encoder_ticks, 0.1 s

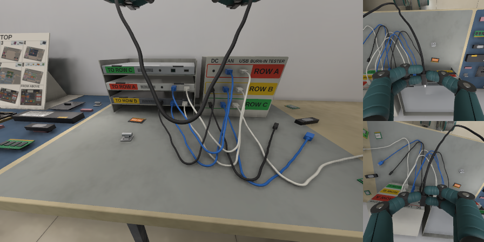R joints 115 56 -62 107 104 -101 -20, 447 -89 258, 7 1 -100, -15 99 0, 5, tips 0 -13 129, 12 9 130, -12 10 131. L joints 114 55 -60 106 103 -102 -20, 451 84 258, 7 -2 -100, 16 99 -1, 5, tips 0 12 130, 12 -9 130, -12 -10 131. Torso joints 428. Base. Head 0 29. Camera 194 0 189, 88 0 -48, 0 -100 0
3353,2683,1343,3262,3230,896,1823,5,0,-13,129,12,9,130,-12,10,131,3341,2669,1361,3250,3219,887,1820,5,0,12,130,12,-9,130,-12,-10,131,428,0,0,2048,2047,2374

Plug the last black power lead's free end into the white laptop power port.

3355,2679,1343,3261,3230,895,1827,0,0,-3,123,12,4,126,-12,1,126,3339,2674,1362,3256,3219,889,1820,0,0,3,124,12,-3,127,-12,-1,127,428,4,-7,2005,2049,2374
